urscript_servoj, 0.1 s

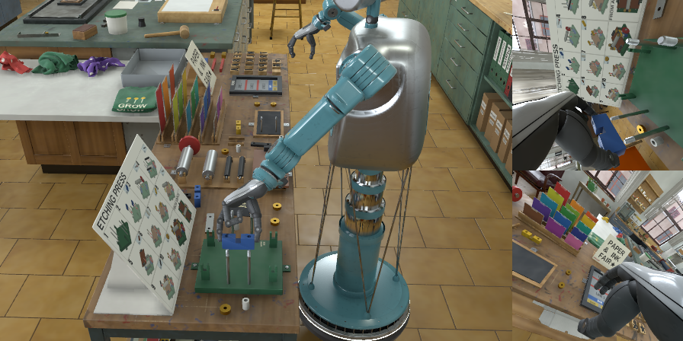R joints -19 61 46 136 67 -87 22, 351 -417 210, 0 0 -100, 100 0 0, 60, tips 15 10 124, 21 84 125, 4 85 125. L joints 28 122 -73 116 11 -39 72, 248 713 159, -19 67 -72, -96 -27 0, 47, tips 15 -4 125, 15 -89 125, 6 -45 63. Torso joints 350. Base. Camera -74 1623 949, 25 -81 -53, -96 -29 0
servoj([-0.3314, 1.0594, 0.7952, 2.3693, 1.1691, -1.5178, 0.3903]) # right
rq_move(97) # right
set_thumb([0.015, 0.010, 0.124]) # right
set_index([0.021, 0.084, 0.125]) # right
set_middle([0.004, 0.085, 0.125]) # right
servoj([0.4969, 2.1377, -1.2761, 2.0213, 0.1853, -0.6758, 1.2594]) # left
rq_move(129) # left
set_thumb([0.015, -0.004, 0.125]) # left
set_index([0.015, -0.089, 0.125]) # left
set_middle([0.006, -0.045, 0.063]) # left
set_torso([0.350])
set_base([0.000, 0.000, 0.0000])

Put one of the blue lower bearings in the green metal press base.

servoj([-0.3319, 1.0579, 0.7966, 2.3689, 1.1695, -1.5181, 0.3886]) # right
rq_move(96) # right
set_thumb([0.015, 0.009, 0.124]) # right
servoj([0.5033, 2.1116, -1.2874, 2.0131, 0.1667, -0.6963, 1.2680]) # left
rq_move(169) # left
set_thumb([0.017, -0.035, 0.121]) # left
set_index([0.017, -0.059, 0.122]) # left
set_base([0.000, 0.000, 0.0001])
